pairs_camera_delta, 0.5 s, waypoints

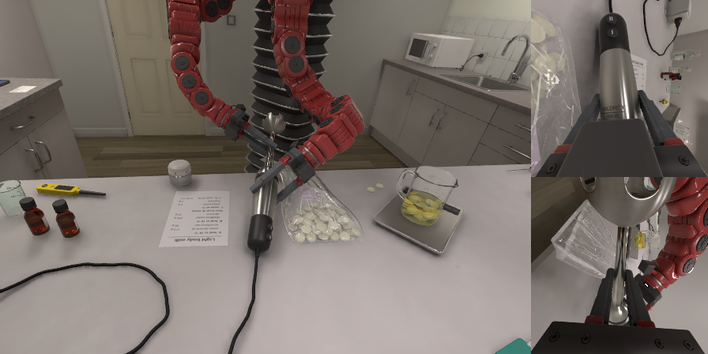R 15 -81 789, 82 57 -3, 37 -57 -73, 18. L -6 48 677, -76 65 1, -53 -61 -58, 59. Camera 1337, 6 -85 -53

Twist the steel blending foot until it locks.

R: position x=+0 y=-1 z=+0 rotation rx=-0.1 ry=+0.3 rz=+0.1 grip=+26 | L: position x=+0 y=-3 z=+0 rotation rx=-0.4 ry=+0.0 rz=+0.3 grip=-10
